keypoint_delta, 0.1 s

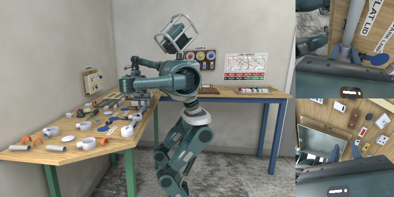R -120 276 1525, -5 100 -3, -37 1 93, 36. L -49 397 1180, 1 100 2, -98 0 20, 31. Base. Camera 1277, -1 26 96, 100 4 0

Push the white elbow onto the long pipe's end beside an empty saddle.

R500499498499500500499500500 L498501494529501487468501500 B500500500
